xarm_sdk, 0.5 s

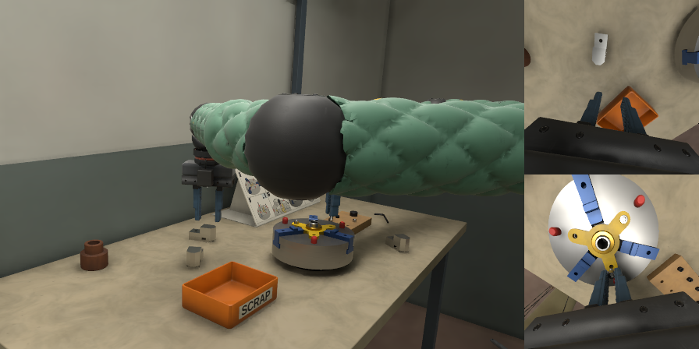R 691 49 131, 0 1 -100, 83 -56 0, 12. L 850 350 151, 0 0 -100, -87 -50 0, 35. Base. Camera 208 1048 451, 57 -80 -21, -81 -59 5
right.set_servo_cartesian([691.1, 48.9, 131.2, -179.8, -0.2, 55.8])
right.set_gripper_position(92)
left.set_servo_cartesian([850.1, 350.3, 150.8, 179.8, -0.1, -60.0])
left.set_gripper_position(267)
base.move(0.0, 0.0, 0.0)

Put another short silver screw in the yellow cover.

right.set_servo_cartesian([691.0, 48.9, 121.4, -179.9, -0.1, 55.7])
right.set_gripper_position(4)
left.set_servo_cartesian([849.7, 351.1, 150.5, 179.8, -0.1, -60.0])
